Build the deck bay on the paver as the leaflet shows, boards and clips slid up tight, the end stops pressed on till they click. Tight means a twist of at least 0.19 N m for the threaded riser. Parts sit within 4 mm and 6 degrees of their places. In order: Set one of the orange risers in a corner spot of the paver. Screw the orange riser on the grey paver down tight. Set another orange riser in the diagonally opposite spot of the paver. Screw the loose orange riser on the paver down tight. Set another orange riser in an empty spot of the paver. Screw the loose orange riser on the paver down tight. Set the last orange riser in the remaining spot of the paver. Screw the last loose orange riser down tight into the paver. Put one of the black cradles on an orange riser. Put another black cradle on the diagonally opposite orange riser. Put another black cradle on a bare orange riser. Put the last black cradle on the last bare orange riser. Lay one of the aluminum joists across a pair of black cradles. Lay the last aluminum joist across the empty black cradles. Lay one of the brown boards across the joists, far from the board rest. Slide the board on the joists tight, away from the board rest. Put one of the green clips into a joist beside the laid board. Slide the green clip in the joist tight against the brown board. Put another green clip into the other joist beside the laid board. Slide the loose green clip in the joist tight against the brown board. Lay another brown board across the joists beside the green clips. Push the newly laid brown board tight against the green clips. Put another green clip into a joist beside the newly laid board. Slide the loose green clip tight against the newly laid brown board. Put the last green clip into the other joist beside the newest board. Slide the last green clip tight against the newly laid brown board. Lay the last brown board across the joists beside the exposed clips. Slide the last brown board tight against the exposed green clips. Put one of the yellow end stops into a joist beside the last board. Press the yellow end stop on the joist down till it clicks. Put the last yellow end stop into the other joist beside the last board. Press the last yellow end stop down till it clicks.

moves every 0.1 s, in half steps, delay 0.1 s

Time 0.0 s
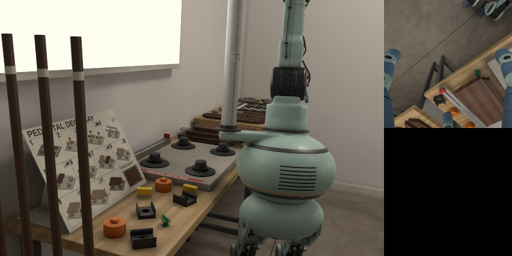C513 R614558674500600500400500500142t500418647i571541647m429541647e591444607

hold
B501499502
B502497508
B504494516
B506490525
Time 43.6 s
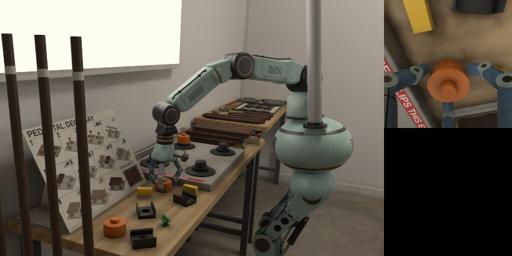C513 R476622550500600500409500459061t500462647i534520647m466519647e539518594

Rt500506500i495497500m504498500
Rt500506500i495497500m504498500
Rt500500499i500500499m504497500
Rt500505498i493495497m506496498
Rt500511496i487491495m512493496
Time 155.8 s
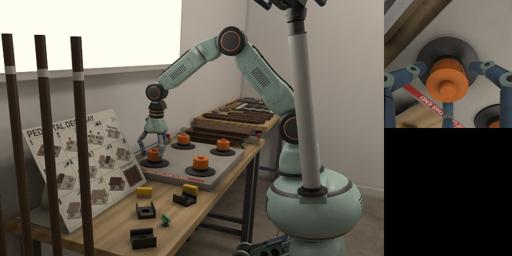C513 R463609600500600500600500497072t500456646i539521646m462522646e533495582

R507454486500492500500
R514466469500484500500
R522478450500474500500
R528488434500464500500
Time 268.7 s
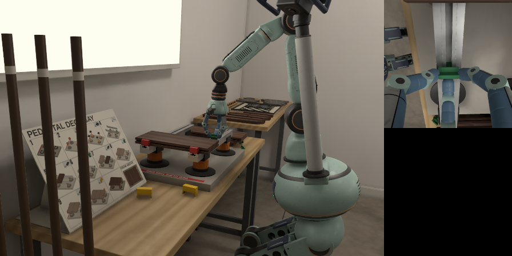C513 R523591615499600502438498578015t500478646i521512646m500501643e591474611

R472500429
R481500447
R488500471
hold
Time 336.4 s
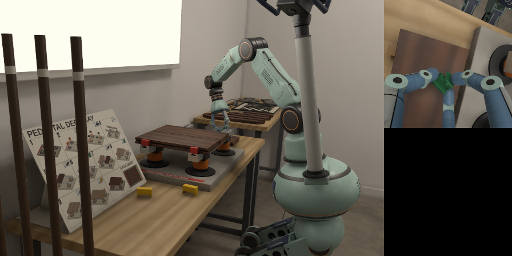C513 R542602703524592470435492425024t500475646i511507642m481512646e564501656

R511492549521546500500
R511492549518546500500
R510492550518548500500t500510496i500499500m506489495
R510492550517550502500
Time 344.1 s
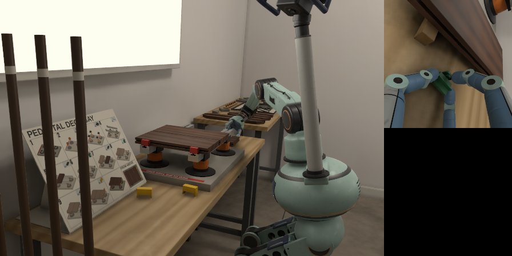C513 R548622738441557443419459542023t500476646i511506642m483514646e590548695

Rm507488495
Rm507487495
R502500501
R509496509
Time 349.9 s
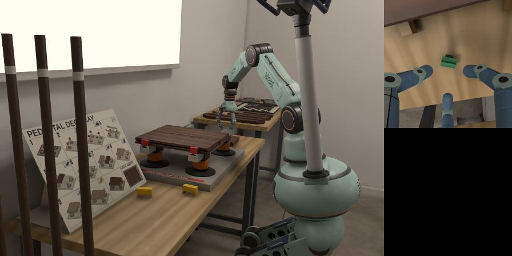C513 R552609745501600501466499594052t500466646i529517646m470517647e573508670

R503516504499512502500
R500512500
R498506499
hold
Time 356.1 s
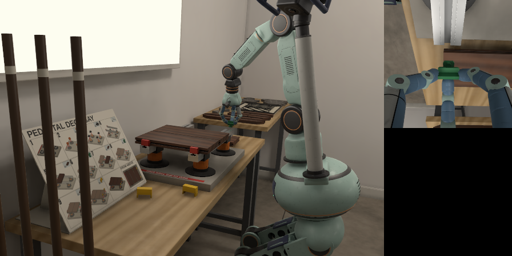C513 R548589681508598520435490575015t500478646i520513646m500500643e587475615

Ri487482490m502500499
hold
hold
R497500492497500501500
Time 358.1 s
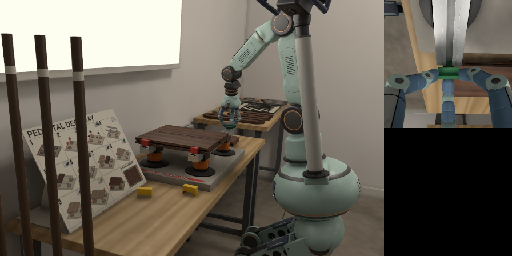C513 R546591674507598516436492576015t500478646i520512646m501500643e587475613

R498500499496500503500
R497500496491500504500
R498500495486500506500
R497502494483500507500
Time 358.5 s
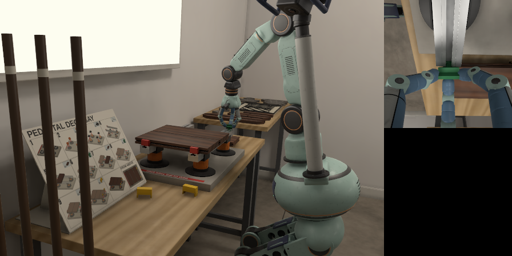C513 R546591674505599512436494576015t500478646i520512646m501500643e587475614

R495502493486500506500
R496500491488500505500
R497500492
hold
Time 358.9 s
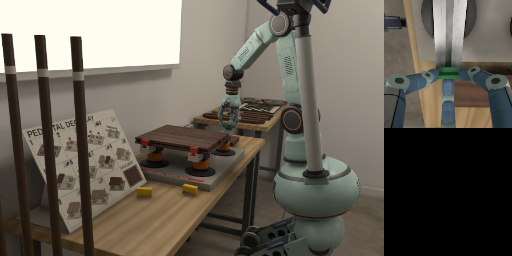C513 R545591672501600502436499577015t500478646i521512646m500500643e586475615

hold
hold
R492500477
R483500455497500501500
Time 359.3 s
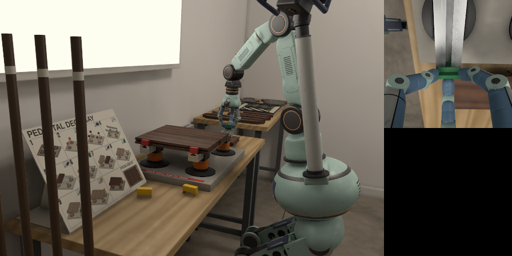C513 R544591670501600502436499577015t500478646i521512646m500500643e587475615

R475500435
R471500426497500501500
R470500423495500502500i485483490m501498500
R469500422
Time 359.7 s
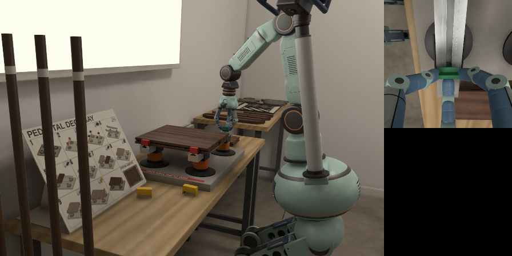C513 R539591655500600500436500577015t500478646i521512646m500501643e590474611

R470500423495500502500
R471500426495500502500
R476500438495500502500
R483500455
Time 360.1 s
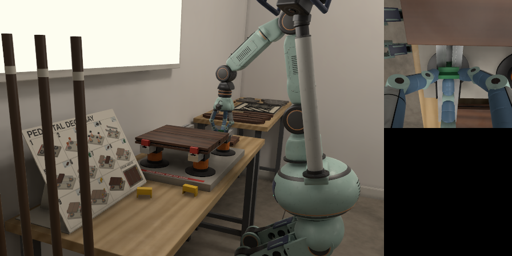C513 R533591640500600498436501577015t500478646i520513646m500500643e593473610

R491500475
hold
R501502498497500501500
hold
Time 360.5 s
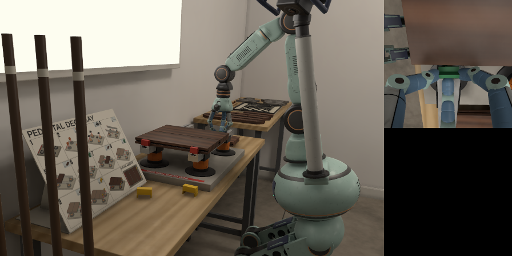C513 R531591636499600497436502577015t500478646i521513646m500500643e593473610

R500500500
Rt500511495i487489492m502499499
Rt500504499i496495498m501500500
Rt500499500i501500500m499501500
Rt500497500i503501500m497502500
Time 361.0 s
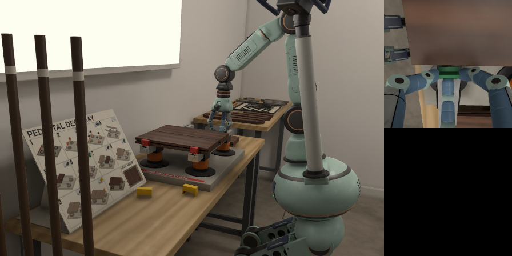C513 R531591636499600497436502577016t500478646i521514646m500500643e593473610

Rt500495500i504502500m495503501
Rt500493500i506502500m479512503
Ri504502500m478513503
Rt500500501i500499500m483510502
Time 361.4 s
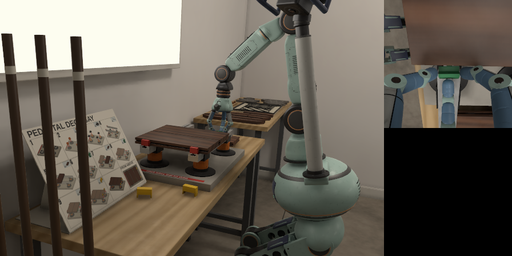C513 R531591636499600497436502577031t500472646i526516647m490506645e593473610

Ri496498500
R502494505503502499500t500503500m497501501
R502490510504502500500
R503488511504502500500i499499500
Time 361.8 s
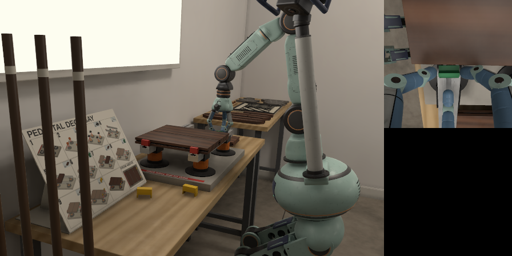C513 R532591637500600498437501577038t500473647i524514647m477513646e594473609

R503488511503502499500t500506500i495497500m504497500
R501492507503502499500t500511500i490494500m510494500
Rt500511500i490494500
Rt500510495i486492493m514492493
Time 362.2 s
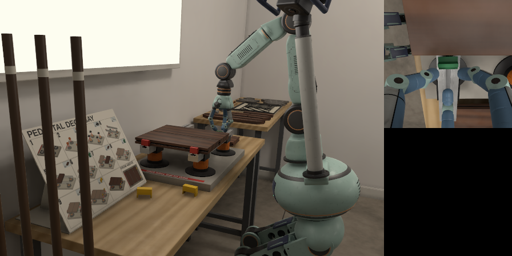C513 R532589639500600500438500578024t500481647i518511647m482510647e595473609

Rt500503500i496498500m504498500
Rt500512494i485491491m516491491
Rt500499503i503501503m497502503
Rt500508496i488493493m512494493
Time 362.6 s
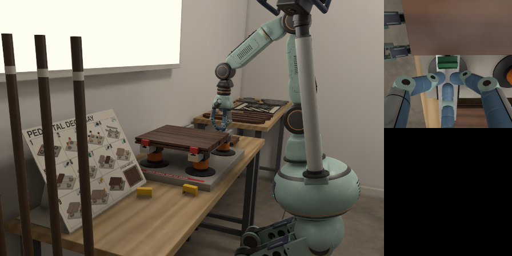C513 R532589639500600500438500578000t500491643i507504643m494503643e595473609

Rt500495503i506504504m494504504
R499500497
hold
hold
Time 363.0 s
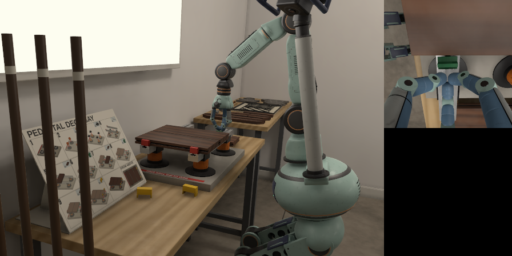C513 R532589639500600500438500578009t500487646i511506646m489506646e595473609

hold
R499500497
hold
R500504500
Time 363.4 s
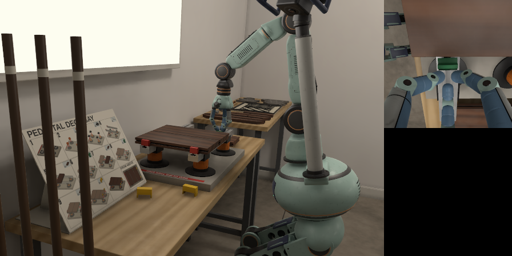C513 R532589638500600500438500578012t500486646i512507647m488507647e595473609

R500508500
R500510500
R498510499
R498508495
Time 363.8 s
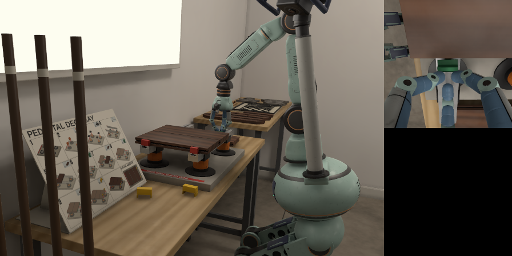C513 R532590638500600500438500578011t500488645i512508647m488507647e594473609

R496506491t500497501
R497504489
R498502487t500497502
R496502486t500496502i501499500
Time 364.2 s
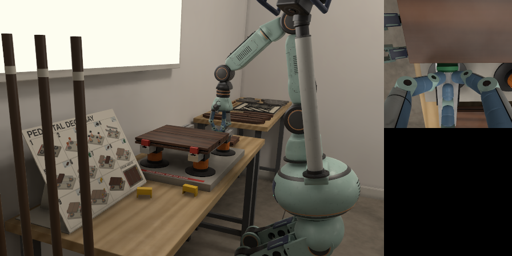C513 R531591636500600500438500578011t500488645i512508647m488507647e594473609

R495502488
R497502492t500495502
R498502495
Rt500495502
Rt500494503i502498500
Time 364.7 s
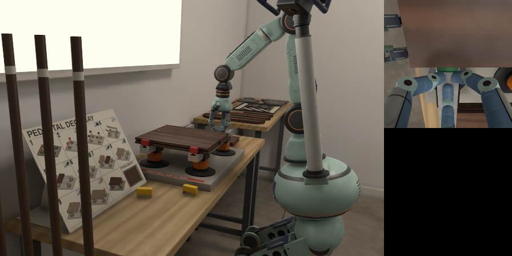C513 R531591636500600500437499578011t500487646i512508647m488507647e594473610

R500500496
R501484498t500493503
R501466503t500487502i507501500m495503500
R494462515500502500500t500480500i514508500m486508500
R485470528500504500500t500488499i512508500
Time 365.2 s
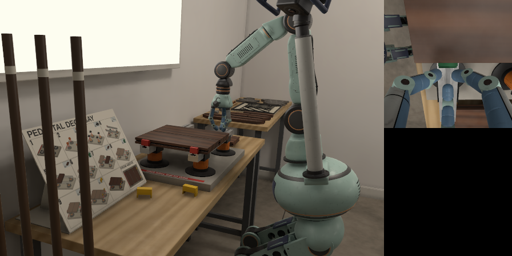C513 R530585637500600500438499578027t500475648i518509647m484509647e596473608

R477478540498506499500t500495498
R470484548500510500500t500501499i503503500
R458486562500514500500
R449486575500516500500
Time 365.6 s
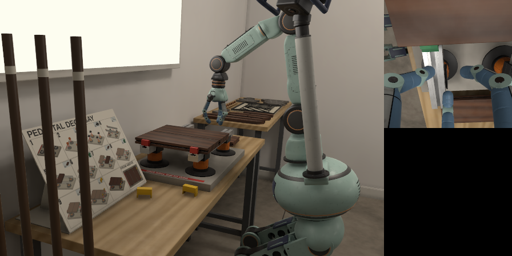C513 R523581647500600500444500583044t500470647i526515647m474515647e589474611

R442490585500516500500
R439492590502518501500
R441494586502518501500
R446494578502516501500
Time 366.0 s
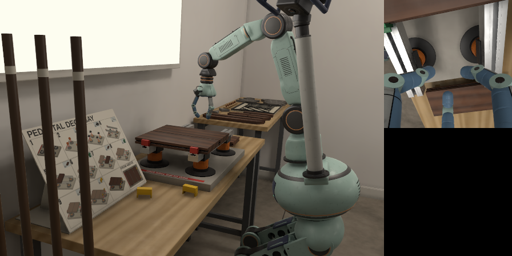C513 R510579666500600499455501590044t500470647i526515647m474515647e575479621

R458496557502512501500
R473498538502508501500
R487498520
hold
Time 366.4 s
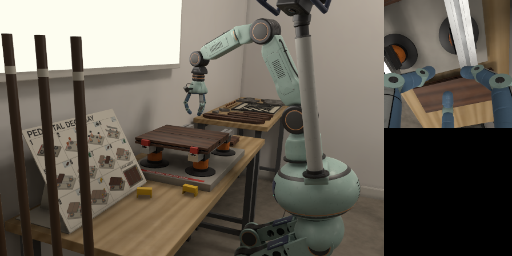C513 R504578676500600500461500592044t500470647i526515647m474515647e569483627

hold
hold
hold
B500496500
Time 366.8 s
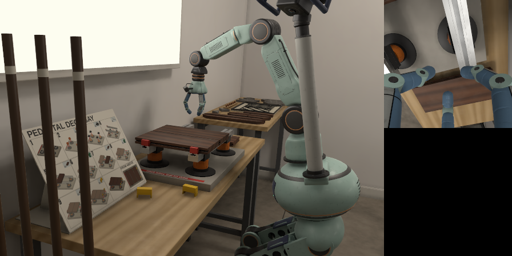C513 R504578676500600500461500592044t500470647i526515647m474515647e569483627

B500489500
B500481500
B499475500
B499471500
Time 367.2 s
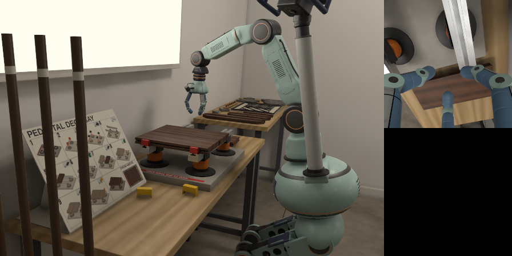C513 R506578682500600500461500592044t500470647i526515647m474515647e572483634

B499469500
B500468501
B500471501
B499475500
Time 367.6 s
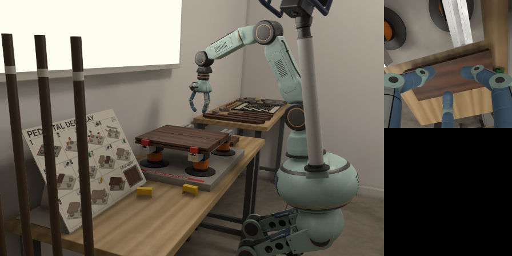C513 R511578695500600500461500592044t500470647i526515647m474515647e576483646

B499481500
B500488500
hold
hold
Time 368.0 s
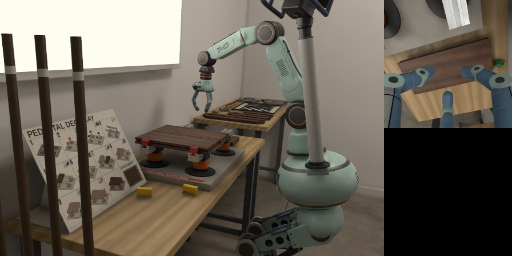C513 R513578701500600500461500592044t500470647i526515647m474515647e578483652

R499500497
hold
hold
hold
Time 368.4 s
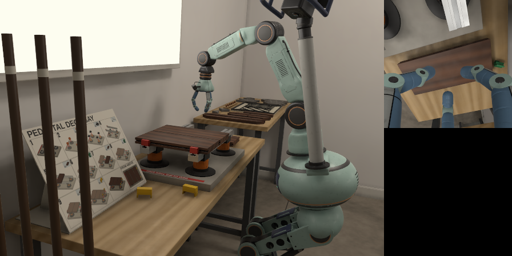C513 R513578700500600500461500592044t500470647i526515647m474515647e578483651

hold
R487512520501504503500
R472526544502508505500
R456540570504514509500
R447548583505516512500
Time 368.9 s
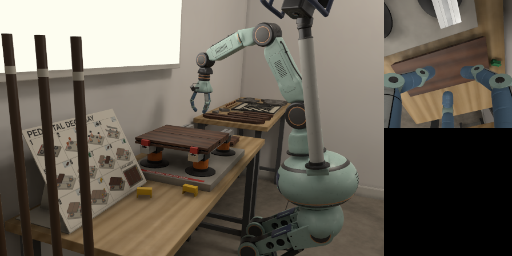C513 R509582707497600501465498594044t500470647i526515647m474515647e573488657

R443552590504518514500
R442554594503518515500
R444552588502518513500
R450548578502516510500
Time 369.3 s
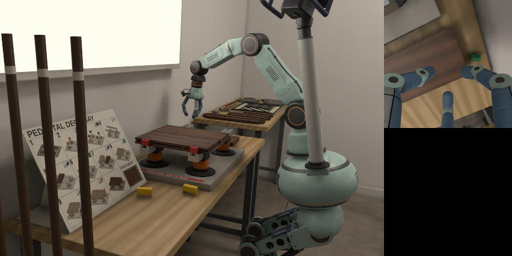C513 R496594726488599504478494597044t500470647i526515647m474515647e562502671

R459540560502512505500
R470532543501508503500
R478530534499506497500
R483532527497504492500
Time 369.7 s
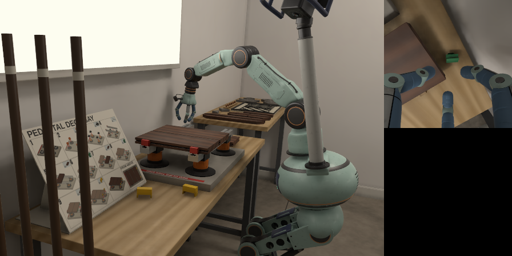C513 R488602738486599505487493599044t500470647i526515647m474515647e556515679

R488534514493502483500
R494532503492502477500
R497520501494500486500
R500506500
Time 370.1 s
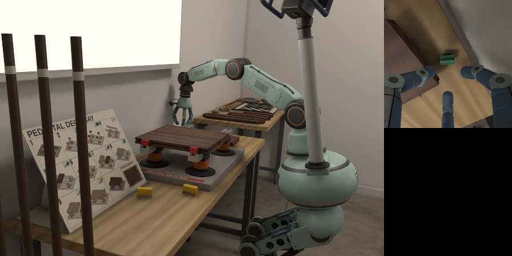C513 R486609741499600500488500599044t500470647i526515647m474515647e550529684

hold
hold
R498518504494498499500t500501500m501500500
R496534507486494497500
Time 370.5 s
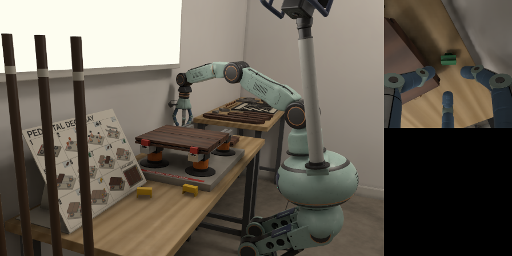C513 R487609741500600499488501599044t500470647i526515647m474515647e550531685

R497540510484492496500
R498534508486492497500
R501520503
hold
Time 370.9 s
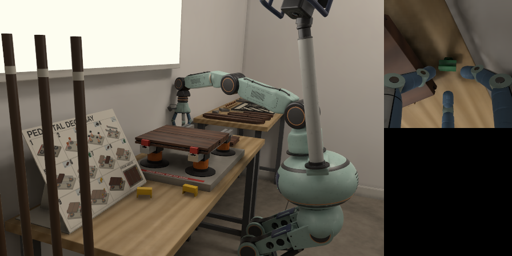C513 R486617742503599489483512598043t500471647i526515647m475515647e548547690

hold
R498500499498500499500
hold
R500502500
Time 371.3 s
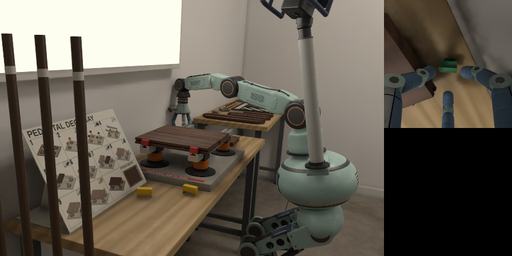C513 R486617742503599488483513598043t500471647i526515647m475515647e548549691

hold
R500508500
R501516498
R499520497
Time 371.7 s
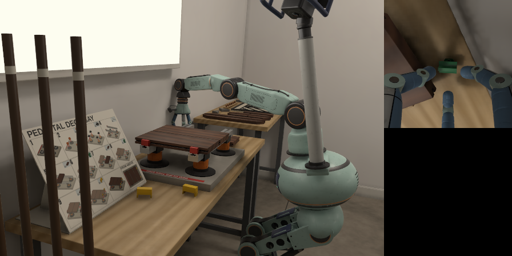C513 R486619742503599488483513598043t500471647i526515647m475515647e548549691

R499518497
hold
R500502500
hold
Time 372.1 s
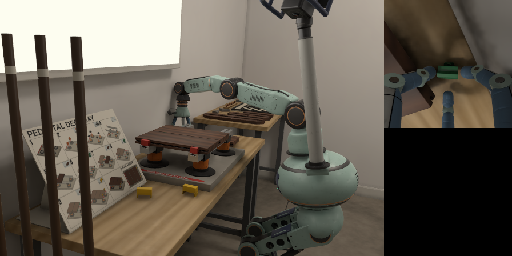C513 R486621742503599488483513598043t500471647i526515647m475515647e548549691

hold
Rt500505500i496497500m505497500
hold
Rt500505500i496497500
Rt500505500i495498500m505497500
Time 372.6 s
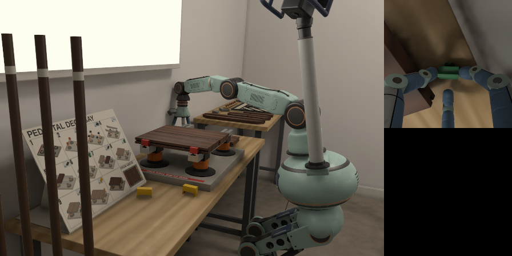C513 R486621742503599488483513598035t500475647i523513647m479512647e548549691

Rt500500499i499500500m505497500
hold
Rt500499500m505497500
Rm505497499
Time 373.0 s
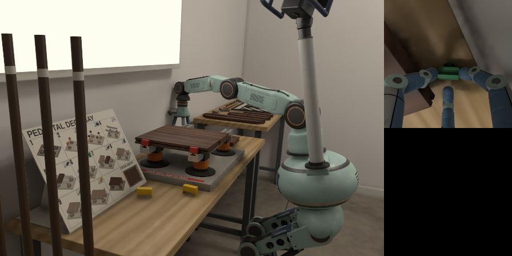C513 R486621742503599488483513598031t500475646i522514647m484510647e548549691

hold
Rm505497500
Rt500500499
Rm504498500
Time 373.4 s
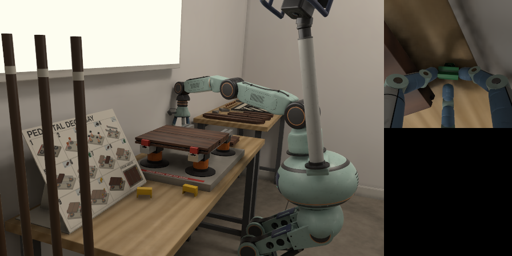C513 R486621742503599488483513598027t500474647i522514647m489507647e548549691

Rm505497500
hold
Rm504497500
Rt500501500i497498499m502499499
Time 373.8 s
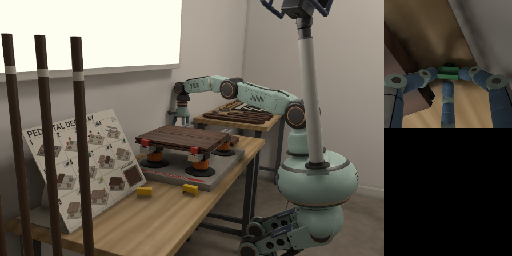C513 R486621742503599488483513598024t500474646i522514647m494504647e548549691

Rt500504499i493495497m505497496
Rt500508497i489493495m508495494
hold
Rt500508497i491493496m505497497
